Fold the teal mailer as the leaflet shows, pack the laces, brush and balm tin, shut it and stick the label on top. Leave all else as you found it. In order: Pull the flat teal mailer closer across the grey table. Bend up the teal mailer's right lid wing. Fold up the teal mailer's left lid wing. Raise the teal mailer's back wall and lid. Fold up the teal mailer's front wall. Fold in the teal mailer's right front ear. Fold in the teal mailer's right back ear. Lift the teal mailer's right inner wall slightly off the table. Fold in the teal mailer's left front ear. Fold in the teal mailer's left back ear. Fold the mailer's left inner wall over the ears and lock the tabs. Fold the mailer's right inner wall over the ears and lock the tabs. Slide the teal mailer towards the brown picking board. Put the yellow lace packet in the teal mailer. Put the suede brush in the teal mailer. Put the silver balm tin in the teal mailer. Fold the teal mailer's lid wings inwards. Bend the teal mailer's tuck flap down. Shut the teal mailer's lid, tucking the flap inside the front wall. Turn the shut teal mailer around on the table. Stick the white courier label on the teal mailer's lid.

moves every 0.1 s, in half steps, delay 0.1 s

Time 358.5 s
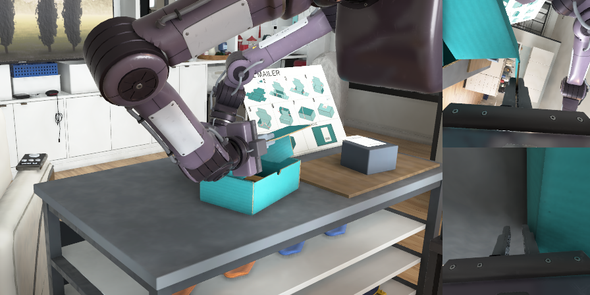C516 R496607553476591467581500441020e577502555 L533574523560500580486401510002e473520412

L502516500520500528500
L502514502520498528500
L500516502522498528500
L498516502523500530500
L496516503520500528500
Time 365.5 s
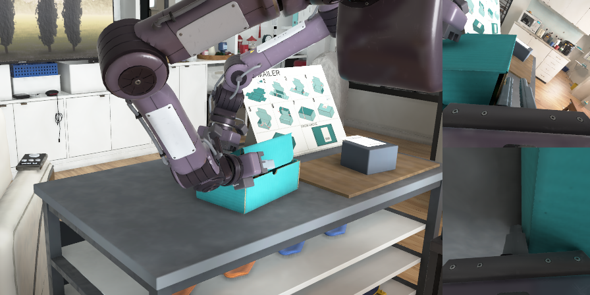C516 R496610554477592468579498438000e575505552 L533592530567515573571456445012e472521430

L506500499
L522486487e494488501
R505514495 L534478477e491484494
L527484480
hold
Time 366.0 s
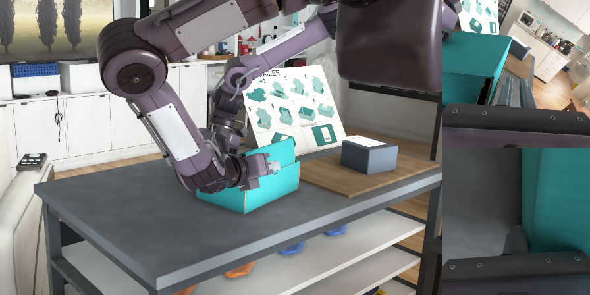C516 R496611554477592468579498438000e574506552 L537591527566515573571456445012e472520429

hold
L504498499
L504494499498502502500
L505468497495506513500
L504444499492508522500
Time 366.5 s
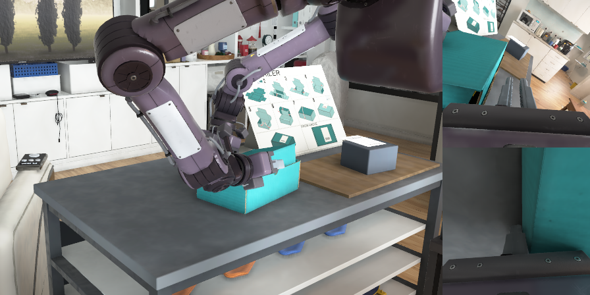C516 R496612553476592468579499438000e575506552 L538590526567516573571457444012e471519429

L492450510491510526500
L478472523490510529500
L462492541490510529500
L451508551492510528500
L446514554492510528500
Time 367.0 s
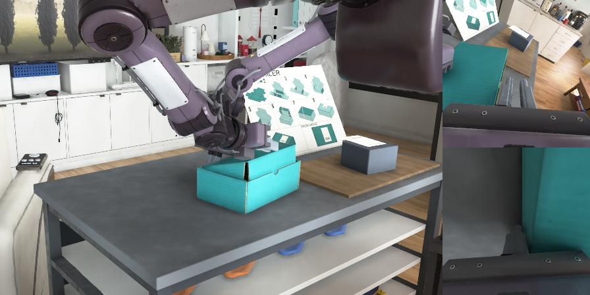C516 R496612553476592468579499438000e575506552 L533581531566538565575470441012e466504431

R504496501 L451518549491510526500
R506462517499502506500e517472525 L475528528493506516500
R510424537496504511500 L502536502
R525408550495506513500 L523526483
R539412551493506516500 L532512475
